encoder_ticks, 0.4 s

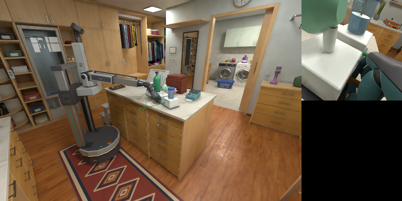R joints 18 83 274 -15 -44 55, 886 -281 914, 29 19 -94, 52 -86 -1, 0, tips 15 36 104, 19 58 103, 7 32 70, -8 29 65, -17 31 57. Torso joints 688. Base. Camera 687 -1610 1475, 7 92 -39, 100 -9 -3
2252,2988,274,1877,1547,2673,0,15,36,104,19,58,103,7,32,70,-8,29,65,-17,31,57,688,0,0,2048

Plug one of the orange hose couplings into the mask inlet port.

2245,2986,283,1873,1545,2674,0,21,61,85,25,35,83,7,33,70,-8,29,64,-16,31,58,688,0,0,2048
